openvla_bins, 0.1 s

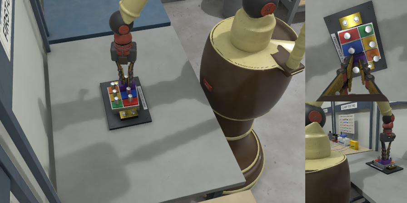R -105 -88 1308, 0 64 77, -100 -1 1, 16. Camera 1866, 0 -64 -77

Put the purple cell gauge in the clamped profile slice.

128 132 132 128 128 128 1
